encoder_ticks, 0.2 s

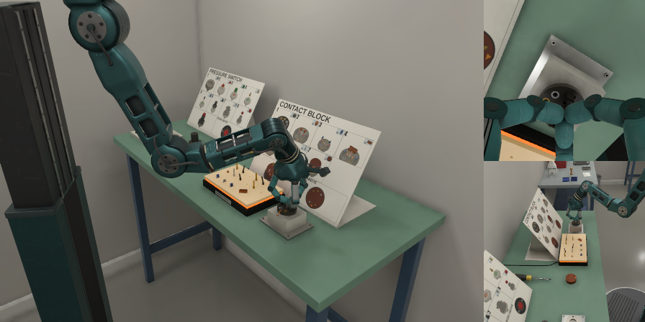R joints 6 16 95 24 -78 144, 522 -5 74, 0 0 -100, -85 -53 0, 3, tips 0 -10 136, 8 5 136, -8 5 136. Torso joints 811. Base. Camera 288 -900 650, 10 90 -43, 99 -11 -1
2121,2228,3124,2322,1159,3681,3,0,-10,136,8,5,136,-8,5,136,811,0,0,2048

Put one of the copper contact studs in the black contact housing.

2121,2226,3111,2324,1172,3675,0,0,-8,134,5,3,133,-5,3,133,811,0,0,2048
